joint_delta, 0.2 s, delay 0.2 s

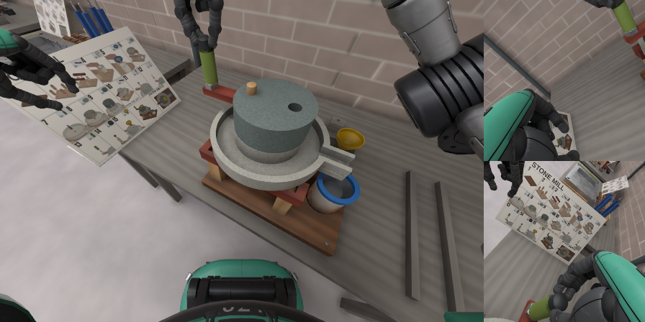R joints 101 13 -51 87 76 -92 11, 524 66 359, 0 0 -100, 54 84 0, 16, tips 15 30 124, 24 62 126, 6 61 125, -10 40 65, -21 39 58. L joints 18 57 35 129 82 -88 1, 448 330 295, 23 -11 -97, -88 41 -26, 13, tips 15 -27 124, 15 -68 125, 7 -43 74, -10 -40 66, -22 -39 59. Torso joints 162. Base. Head 0 42. Camera 181 0 470, 57 0 -82, 0 -100 0

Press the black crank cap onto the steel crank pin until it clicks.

R500500500500500500500484t502521493i497486495m499490495r500500496l501501497 L500500500500500500500501t500500500i500500500m500500500r500500500l500500499 B500500500 E501500
